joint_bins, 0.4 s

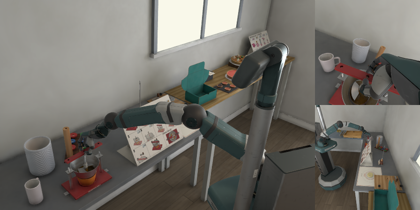R joints -55 53 58 27 39, 486 658 180, -20 37 -91, 91 41 -3, 10, tips 16 29 108, 19 63 110, 6 45 63. Torso joints 569. Base. Camera -640 687 1039, 83 -28 -48, -31 -95 2

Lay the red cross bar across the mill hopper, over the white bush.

128 126 145 102 143 0 129 129 128 128 129 129 128 128 128 128 128 128 128
